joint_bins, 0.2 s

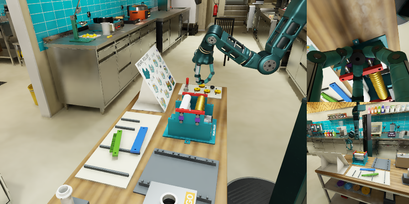R joints -61 14 111 -34 -102 -132, 317 301 183, -3 -1 -100, -100 3 3, 22, tips 0 -19 152, 16 9 152, -18 10 151. Torso joints 824. Base. Camera -515 922 603, 81 -35 -47, -41 -91 -3

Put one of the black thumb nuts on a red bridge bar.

106 137 126 138 133 110 12 128 128 128 128 128 128 128 128 128 128 128 128 128
